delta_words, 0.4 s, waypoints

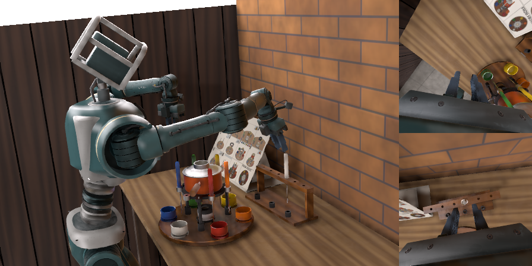R 255 551 1718, 33 93 16, 45 -1 -89, 31. L -150 530 1947, 0 100 0, 77 0 -64, 26. Base. Camera 803, -2 27 96, 100 8 0

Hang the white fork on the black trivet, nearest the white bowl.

R right 14 down 35 away 11 ccw 1 B500500500
